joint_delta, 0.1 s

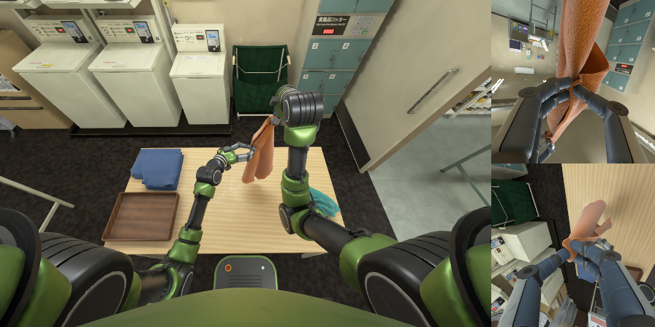R joints -15 25 134 -10 -94 -170, 597 -109 1386, 41 9 -91, -91 1 -41, 0, tips 0 -11 145, 12 3 146, -12 5 147. L joints -14 -4 108 20 -25 -112, 600 -25 1197, 45 -88 -17, 88 47 -10, 0, tips 0 8 143, 12 -9 145, -12 -10 146. Torso joints 838. Base. Head 0 57. Camera 125 0 1831, 53 0 -85, 0 -100 0

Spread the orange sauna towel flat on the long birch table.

Rt500520490i500484492m500483491 L547511501666446341499t500484491i500513494m500514494 B500500500
